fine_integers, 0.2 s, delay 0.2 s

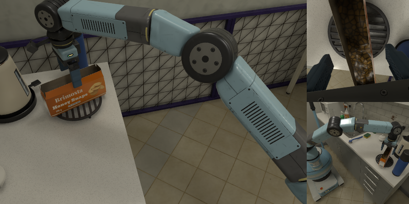R 791 574 143, 0 0 -100, 94 33 0, 94. Camera 11 516 761, 68 -20 -71, -27 -96 1
79108,57407,14331,-18106,-25631,13,9400

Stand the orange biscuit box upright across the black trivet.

75663,54170,20187,-18117,-25626,42,9400
